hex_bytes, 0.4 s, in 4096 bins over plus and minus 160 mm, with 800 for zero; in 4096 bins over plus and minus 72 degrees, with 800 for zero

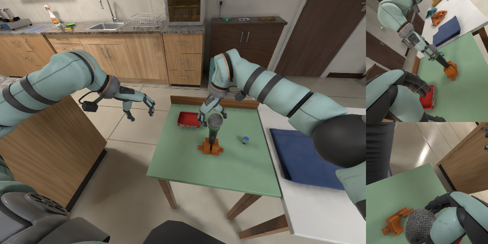R 101 380 361, 41 91 3, -91 41 -7, 65, tips 13 0 105, 18 78 106, 4 78 105. L -153 311 329, 0 100 0, -91 0 -42, 48, tips 12 -9 104, 18 -69 105, 4 -70 105. Base. Camera 584, -4 73 69, 100 5 0

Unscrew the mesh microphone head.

7ED8028007F79C8C0B30D8008008008008008007FF7F0800800800800800800800666800800800800800800800800800800800800
